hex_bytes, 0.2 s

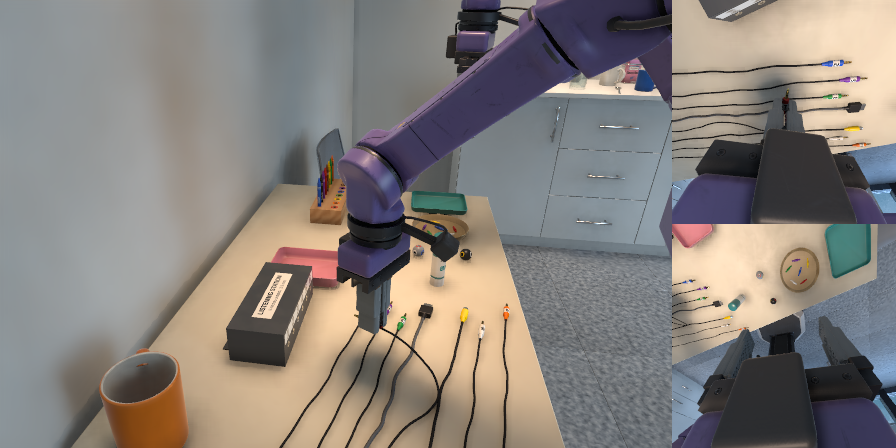R 235 173 854, 0 100 0, 40 0 92, 94. L 50 389 520, 1 100 0, 62 0 78, 8. Base. Camera 1218, 0 43 90, 100 0 0

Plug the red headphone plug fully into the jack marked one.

8008008008008008000008A17628947FC809577FFE800800800
